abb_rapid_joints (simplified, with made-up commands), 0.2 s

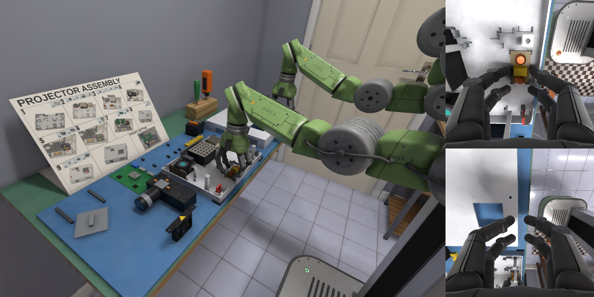R joints 9 -26 92 46 123 145 -68, 471 -258 129, 1 0 -100, -100 -4 -1, 14, tips 18 -15 146, 18 15 146, -18 16 146, -18 -15 146. L joints -15 -18 83 31 41 -120 56, 491 85 43, 0 0 -100, -100 -1 0, 32, tips 19 24 147, 18 -24 147, -18 -24 147, -18 23 146. Torso joints 684. Base. Camera 213 622 506, 43 -73 -53, -84 -54 6
T_ROB_R: MoveAbsJ [8.5,-25.9,91.9,45.5,122.7,144.6,-68.5], v10, fine, tool0;
T_ROB_R: g_MoveTo 14.2;
T_ROB_R: Set_thumb [18.5,-15.2,146.4];
T_ROB_R: Set_index [18.4,15.0,146.4];
T_ROB_R: Set_middle [-18.4,15.8,146.2];
T_ROB_R: Set_ring [-18.4,-15.5,146.3];
T_ROB_L: MoveAbsJ [-15.2,-17.8,83.3,31.5,40.7,-119.8,56.4], v10, fine, tool0;
T_ROB_L: g_MoveTo 31.6;
T_ROB_L: Set_thumb [18.6,23.7,146.8];
T_ROB_L: Set_index [18.4,-23.9,146.6];
T_ROB_L: Set_middle [-18.4,-23.6,146.5];
T_ROB_L: Set_ring [-18.4,22.9,146.4];
Set_torso [684.1];
Set_base [0.0,0.0,0.0];

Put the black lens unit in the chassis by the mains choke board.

T_ROB_R: g_MoveTo 14.3;
T_ROB_R: Set_index [18.4,15.1,146.4];
T_ROB_R: Set_middle [-18.4,15.9,146.9];
T_ROB_R: Set_ring [-18.4,-15.6,146.1];
T_ROB_L: MoveAbsJ [-15.2,-18.3,84.9,31.3,41.5,-121.0,57.1], v40, fine, tool0;
T_ROB_L: g_MoveTo 31.9;
T_ROB_L: Set_thumb [18.6,23.7,146.9];
T_ROB_L: Set_index [18.4,-24.1,146.9];
T_ROB_L: Set_middle [-18.4,-24.4,146.4];
T_ROB_L: Set_ring [-18.4,24.8,146.3];
Set_base [0.1,0.0,0.0];
